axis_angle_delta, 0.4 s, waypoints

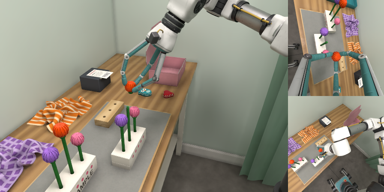R 521 44 1049, 45 29 -84, 83 -49 27, 26, tips 0 -19 199, 17 10 199, -17 10 199. Camera 205 543 1362, 41 -75 -51, -88 -48 -1

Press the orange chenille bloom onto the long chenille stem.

position: -1.3 2.5 0.4; rotation: 0.45 -0.06 0.89 0.5; gripper: 1.2; thumb: 0.0 1.0 -0.3; index: -1.4 -0.8 -0.5; middle: 1.4 -0.7 -0.5
